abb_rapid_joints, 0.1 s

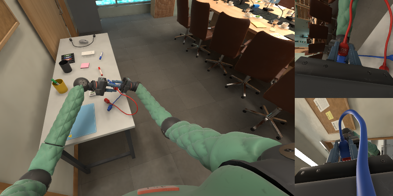R joints 35 0 -16 45 130 -95 -3, 865 30 169, -15 85 51, -21 48 -85, 27. L joints 27 19 -28 91 79 -69 -140, 812 18 175, 12 -87 -49, -19 46 -87, 27. Torso joints 872. Base. Camera 141 -19 826, 62 -17 -76, -27 -96 0
T_ROB_R: MoveAbsJ [35.4,0.2,-15.9,44.8,130.0,-94.7,-3.3], vmax, fine, tool0;
T_ROB_R: g_MoveTo 27.5;
T_ROB_L: MoveAbsJ [27.0,19.4,-27.6,90.8,78.8,-69.0,-140.3], vmax, fine, tool0;
T_ROB_L: g_MoveTo 27.4;
Set_torso [871.5];
Set_base [0.0,0.0,0.0];

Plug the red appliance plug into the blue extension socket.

T_ROB_R: MoveAbsJ [34.6,0.3,-15.8,45.9,130.3,-95.3,-2.9], vmax, fine, tool0;
T_ROB_R: g_MoveTo 0.0;
T_ROB_L: MoveAbsJ [27.4,19.3,-27.3,90.1,78.8,-68.7,-140.5], vmax, fine, tool0;
T_ROB_L: g_MoveTo 0.1;
